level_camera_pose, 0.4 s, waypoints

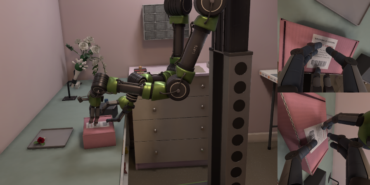R -190 500 1353, -88 46 -14, -45 -89 -7, 32, tips 0 -25 146, 12 24 147, -12 24 147. L -259 510 1338, -22 97 10, -32 -17 93, 14, tips 0 14 145, 12 -12 146, -12 -23 151. Base. Camera 614, -1 27 96, 100 5 0
R453625588412546486455411493032t500500500i500500500m500500500 L435628584478597510468483593014t500500500i500500500m500500500 B500500500

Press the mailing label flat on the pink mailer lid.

R449630588420559488442419491032 L431631586478597510468483593010t500501500m500509496
